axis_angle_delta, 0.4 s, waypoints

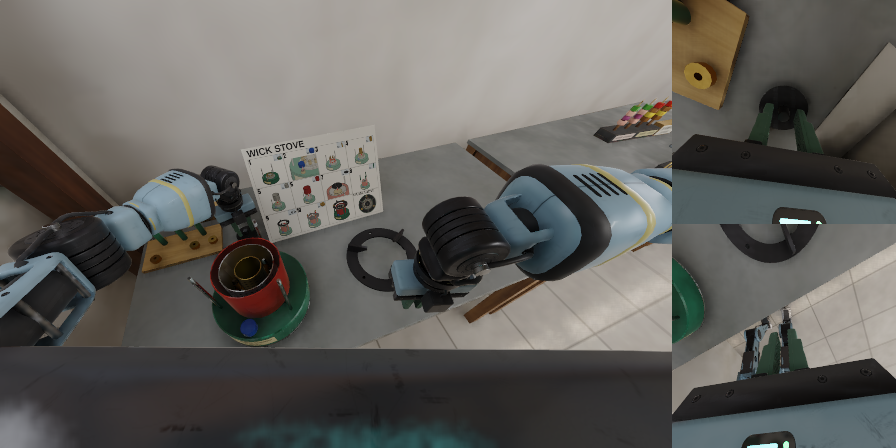R 295 -142 202, 2 1 -100, 6 -100 -1, 12. L 598 307 31, 1 0 -100, 58 -82 0, 30. Base. Camera 137 0 618, 64 0 -77, 1 -100 0

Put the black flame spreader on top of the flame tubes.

right position: 0.0 0.0 0.0
left position: 0.0 0.1 0.0; rotation: -0.06 -0.69 0.72 0.1; gripper: 1.0
